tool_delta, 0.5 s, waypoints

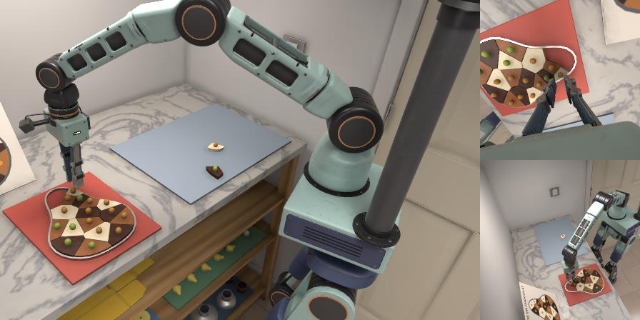R -356 651 817, -1 100 0, -73 -1 69, 21. Base. Camera 719, 5 56 82, 100 -10 0

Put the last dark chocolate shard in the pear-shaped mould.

R388449467501500500503
